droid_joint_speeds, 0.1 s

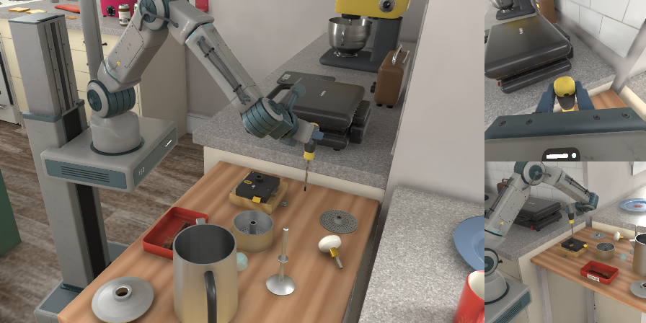R joints 24 37 1 93 71 69 -124, 661 -44 1020, 43 78 -45, 87 -49 -1, 33. Torso joints 481. Base. Camera 737 -1060 1493, -22 84 -49, 96 26 3

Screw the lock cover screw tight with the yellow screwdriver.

[-0.47, -0.13, -0.34, -0.24, -0.87, -0.26, 0.81, 0.72, -0.001, 0.000, 0.000, 0.00]
